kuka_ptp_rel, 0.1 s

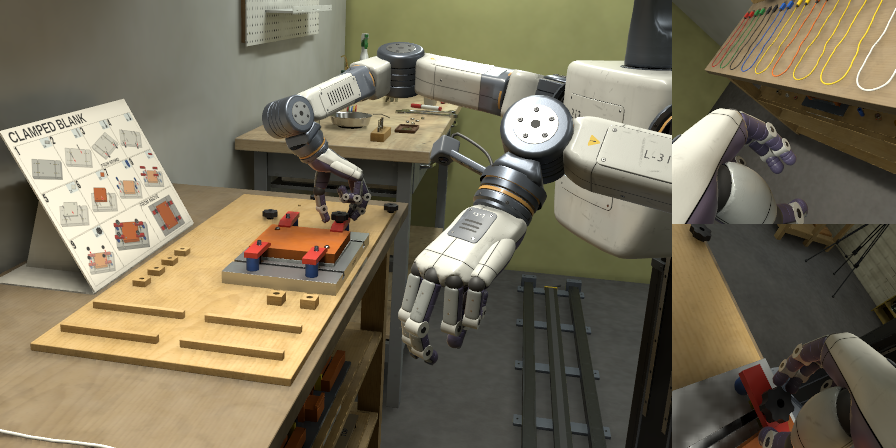R joints 101 49 -111 90 116 -112 -151, 454 -321 86, -3 1 -100, -98 -20 3, 40, tips 15 20 124, 24 74 125, 7 74 125, -10 40 66, -21 39 60. L joints 92 81 -82 120 58 -84 71, 505 413 166, 4 0 -100, -85 -53 -4, 32, tips 15 -23 124, 23 -70 126, 6 -70 125, -10 -40 66, -22 -39 59. Torso joints 665. Base. Camera 752 1081 494, -20 -94 -29, -98 20 3

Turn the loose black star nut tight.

R: PTP_REL {A1 1.78, A2 -0.71, A3 -2.14, A4 1.16, A5 -0.99, A6 0.66, A7 -3.70}
R: GRIP(39.3)
L: PTP_REL {A1 0.15, A2 -0.11, A3 0.10, A4 -0.11, A5 0.15, A6 -0.19, A7 -0.12}
L: GRIP(31.7)
SET_torso({t1 -1.5})
